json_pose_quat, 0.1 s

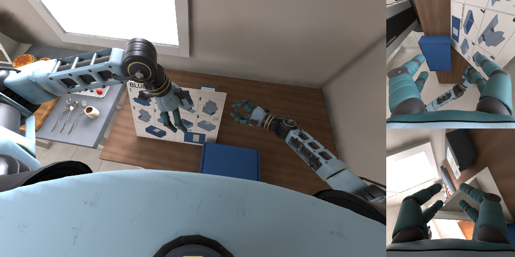R 494 -154 933, 51 80 -30, -41 -8 -91, 29, tips 18 -23 131, 19 23 131, -19 23 131, -19 -23 131. L 350 69 1090, -2 -34 -94, 100 -7 0, 90, tips 19 53 132, 19 -53 131, -19 -53 131, -19 53 131. Base. Head 6 66. Camera 116 8 1519, 40 4 -91, 11 -99 0
{"right": {"position": [0.494, -0.154, 0.933], "rotation": [0.586, -0.730, 0.344, -0.075], "gripper": 0.029, "thumb": [0.018, -0.023, 0.131], "index": [0.019, 0.023, 0.131], "middle": [-0.019, 0.023, 0.131], "ring": [-0.019, -0.023, 0.131]}, "left": {"position": [0.350, 0.069, 1.090], "rotation": [0.117, 0.719, 0.673, -0.127], "gripper": 0.090, "thumb": [0.019, 0.053, 0.132], "index": [0.019, -0.053, 0.131], "middle": [-0.019, -0.053, 0.131], "ring": [-0.019, 0.053, 0.131]}, "base": [0.000, 0.000, 0.000], "head": [0.106, 1.150]}

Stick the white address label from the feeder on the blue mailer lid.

{"right": {"position": [0.493, -0.154, 0.933], "rotation": [0.587, -0.730, 0.343, -0.076], "gripper": 0.030, "thumb": [0.019, -0.023, 0.131]}, "left": {"position": [0.349, 0.068, 1.090], "rotation": [0.118, 0.719, 0.673, -0.125], "thumb": [0.019, 0.053, 0.131], "index": [0.019, -0.054, 0.131], "middle": [-0.019, -0.054, 0.131], "ring": [-0.019, 0.054, 0.131]}, "base": [0.031, 0.021, 0.000]}
